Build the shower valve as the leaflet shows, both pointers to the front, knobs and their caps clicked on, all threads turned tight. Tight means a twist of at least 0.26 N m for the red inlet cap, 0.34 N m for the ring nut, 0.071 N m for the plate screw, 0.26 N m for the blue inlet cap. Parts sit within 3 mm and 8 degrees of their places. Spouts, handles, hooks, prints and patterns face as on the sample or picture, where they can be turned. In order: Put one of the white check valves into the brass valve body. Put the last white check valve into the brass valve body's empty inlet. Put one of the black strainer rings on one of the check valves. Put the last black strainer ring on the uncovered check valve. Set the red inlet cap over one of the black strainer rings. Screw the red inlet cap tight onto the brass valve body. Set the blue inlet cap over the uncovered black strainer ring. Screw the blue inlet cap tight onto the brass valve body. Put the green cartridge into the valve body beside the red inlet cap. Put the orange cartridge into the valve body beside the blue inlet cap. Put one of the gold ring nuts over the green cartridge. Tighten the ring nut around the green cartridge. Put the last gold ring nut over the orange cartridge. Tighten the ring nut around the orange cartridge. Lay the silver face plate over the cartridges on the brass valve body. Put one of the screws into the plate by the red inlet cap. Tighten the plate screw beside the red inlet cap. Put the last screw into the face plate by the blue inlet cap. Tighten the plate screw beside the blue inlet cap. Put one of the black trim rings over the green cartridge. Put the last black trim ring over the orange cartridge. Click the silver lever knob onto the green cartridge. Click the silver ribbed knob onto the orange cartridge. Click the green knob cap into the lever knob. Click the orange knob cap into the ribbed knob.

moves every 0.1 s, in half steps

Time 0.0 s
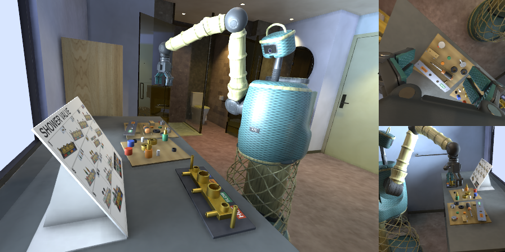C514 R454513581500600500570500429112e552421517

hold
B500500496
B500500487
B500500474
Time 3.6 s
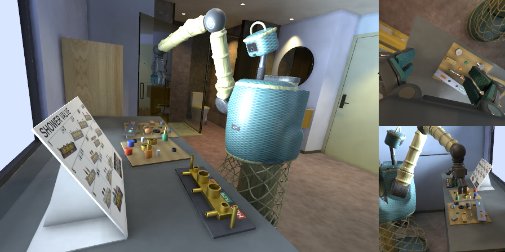C514 R439513601500600500559500420112e527421528

B500500570
B500500564
B500500555
R501498502 B500500545
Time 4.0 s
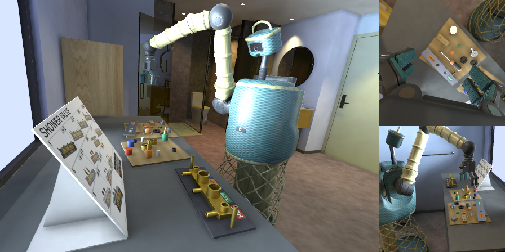C514 R432513571500600500572500431112e532421511

B500500534
R501500502 B500500521
R502500504
R501500506
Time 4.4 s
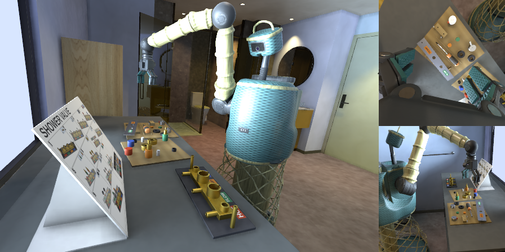C514 R430513558500600500577500436112e534421505

hold
hold
hold
hold
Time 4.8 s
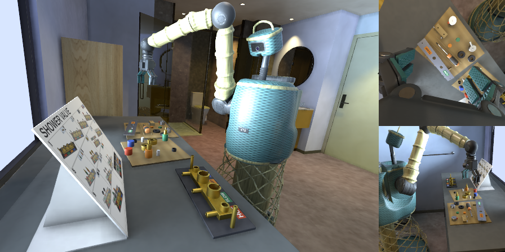C514 R430513559500600500577500436112e534421506

Re505490515
Re509480533
Re510478539
Re510480539
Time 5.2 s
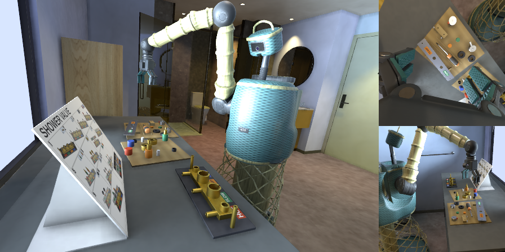C514 R430513559500600500577500436112e535417511

R506504488
R509510473500502500500
R518518454502506499500
R523526438500508500500
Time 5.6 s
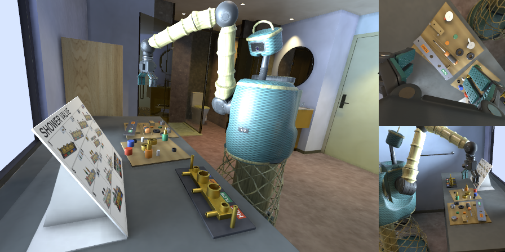C514 R433516551500600500575500434112e538417510

R531534421500508500500e536510469
R534540406500506500500e547490506
R539542397500506500500e546476535
R540542394500506500500e537478535
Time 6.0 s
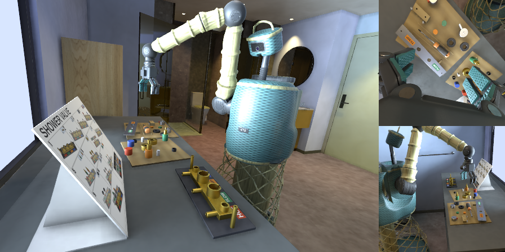C514 R441525530500600501571501430112e547416510

R541544391498508501500e527486525
R540546390497508499500e519490517
R540546390497506499500e510494511
R538546390498506501460e503496507
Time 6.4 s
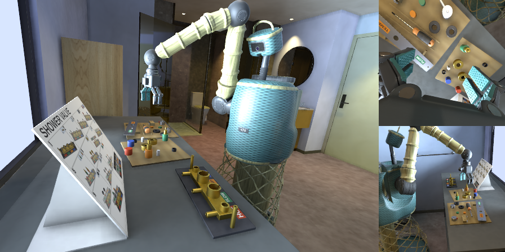C514 R448534509500600501568501426112e552415512

R540546390498508501460e500502496
R540546390497508499460e493504495
R538544390497506499460e488506493
R538544390497506499460e480506492
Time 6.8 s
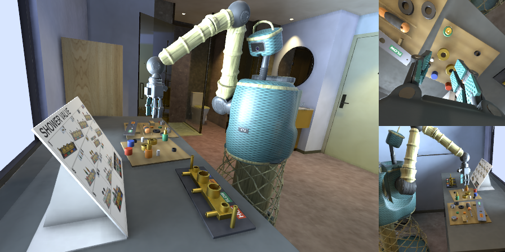C514 R458545481500600501563501422044e552416509

R539546388498506501500e471506492
R538548390498506501500e462508490
R534548397497506499500e458512487
R533548404497508499500e465520475
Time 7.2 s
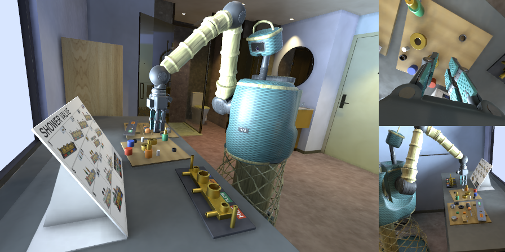C514 R467556458500600501559501419027e546419505

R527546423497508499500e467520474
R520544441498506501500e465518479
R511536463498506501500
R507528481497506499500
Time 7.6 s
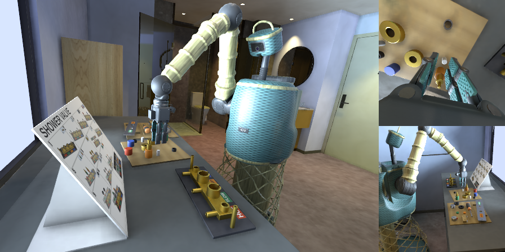C514 R471565447500600501555501416027e541423499

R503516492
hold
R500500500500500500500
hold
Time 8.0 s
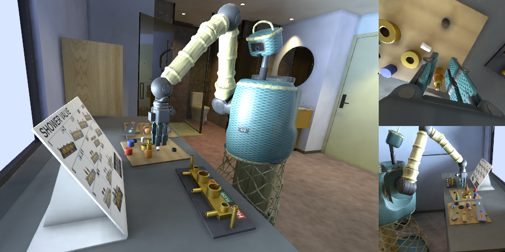C514 R471566446500600500554500416027e540424497

hold
hold
R497492508
R495486518500496500500
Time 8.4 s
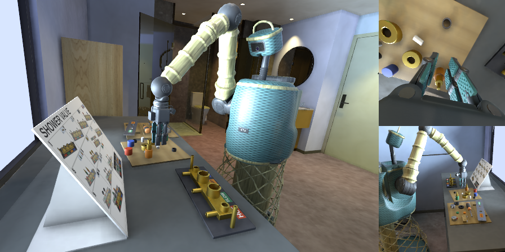C514 R471566447500600500554500416027e540424498

R494490534500476500500
R492500548500450500500
R489512559499426498500
R489520559501408497500
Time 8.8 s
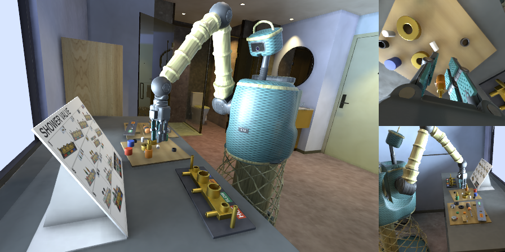C514 R468566458500600500585500447027e530419510

R491528546502402499500
R497530530500404500500
R498526514499418498500
R498518505499438498500
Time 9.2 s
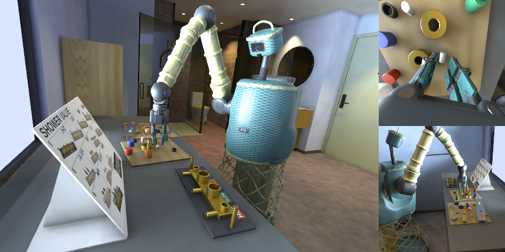C514 R467572464500600500599500511027e512420523

R500510500500466500500
hold
hold
hold
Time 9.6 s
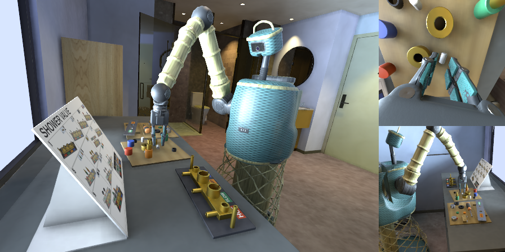C514 R467573464500600500598500521027e509421525

R500502496500502500500
R503504492501504502500
R503506492501506502500
R502510495500506500500
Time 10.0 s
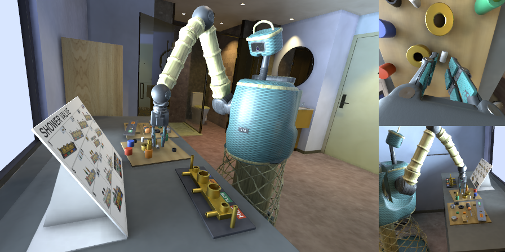C514 R468574462499600500598501518027e510421523

R499518498
R500524500
R502522499
R502516499
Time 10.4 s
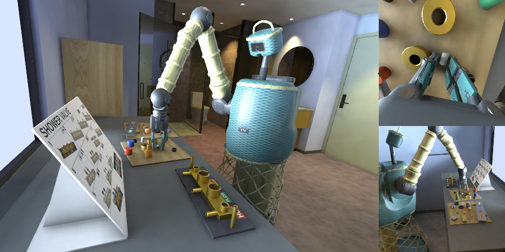C514 R468579462500600500599500517027e508423520

R501510502
R500506500
hold
R500504500500500500490
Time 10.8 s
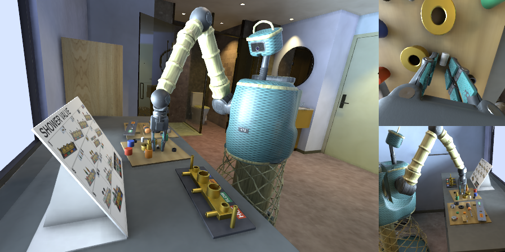C514 R468580462500600499599500517027e507424519

R500504500500500500490
R500504500501500502490
R500504500503500501490
hold
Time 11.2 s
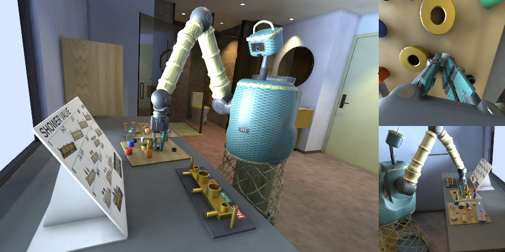C514 R468580462499600500599501517014e507424519

R498504501500500500500
R499504498
R500500487
R504498471
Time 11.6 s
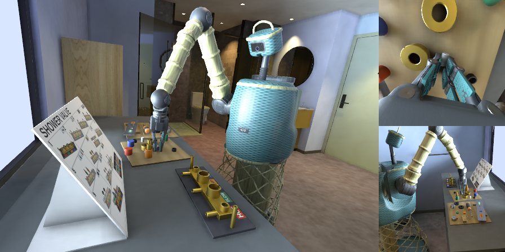C514 R468580460500600500599501517013e508424518

R506500462e512506470
R507502459e511508468
R506502466
R504504480
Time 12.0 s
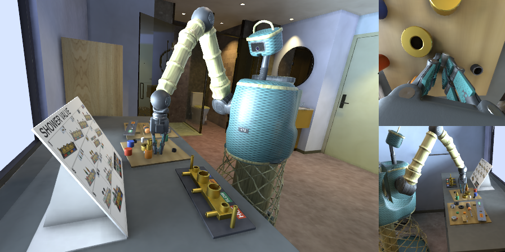C514 R469580453499600500599501517013e510425513

R502504490
R501504493
hold
R501504497
R500500500
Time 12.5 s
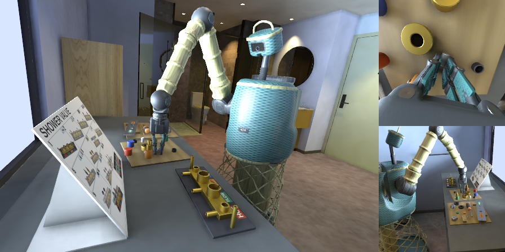C514 R469580452500600500599500517013e509426512

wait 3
R500500500500500500510
R500500500500500500505
hold
hold
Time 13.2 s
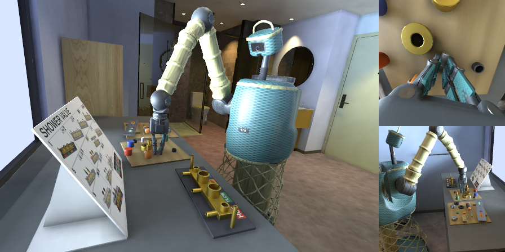C514 R469580452500600499599500517013e509426512

hold
hold
hold
R500502513
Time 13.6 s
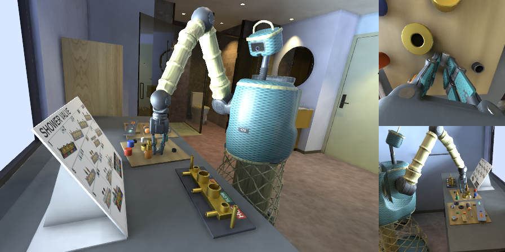C514 R469580452500600499599501517018e509426512

R497504530
R494504543
R493504546
R494504534
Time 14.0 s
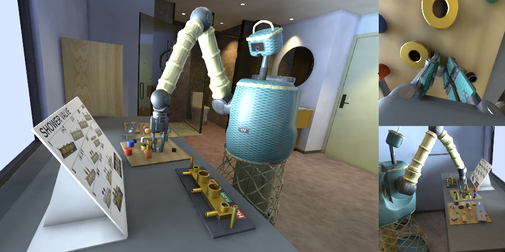C514 R468580459500600499599501517018e508424518

R498504519
R497504508
R497504504
R499504503503500501491
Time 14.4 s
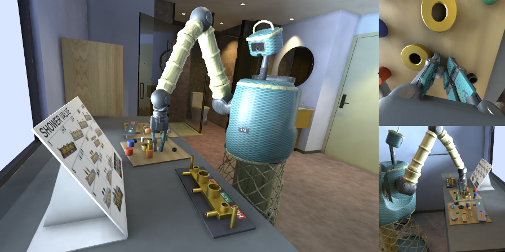C514 R468580462500600499599500517018e508424519

R499504503503500501491
R499504503503500501492
R499504503501500502493
hold
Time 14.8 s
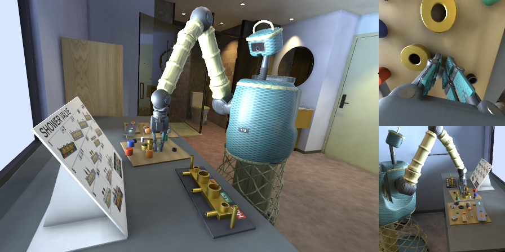C514 R468580462499600499599501517013e508423519

hold
R500490500509502500500
R500476500517502503500
R504462494524502504500
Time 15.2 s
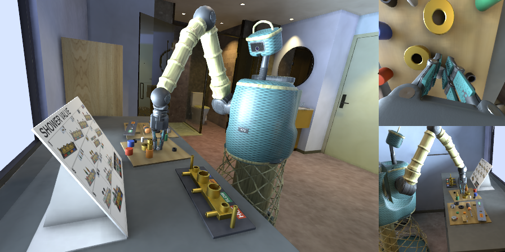C514 R468576462498600507599501516013e512423516

R507452492531504505500
R509448491537506507500
R511448490541506507500
R514454487543504506500
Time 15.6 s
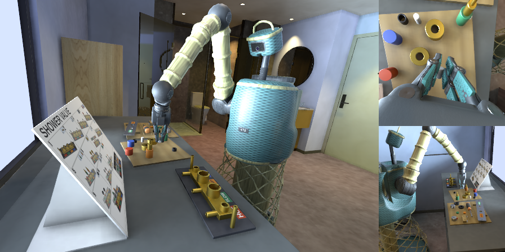C514 R470565460495594535599501513013e529424503

R515464486544504503500e540532432
R517474485544506503500e502536445
R517480485544506503500e476538456
R517490485544506503500e459544456
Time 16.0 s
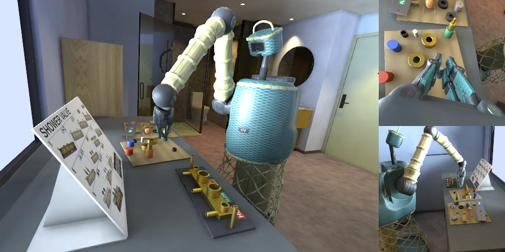C514 R474560457494578563600500509013e532431490

R516500483544506503500e447552455
R515510481544504503500e452562446
R515520484544504503500e454572442
R515530484544506503500e456582437
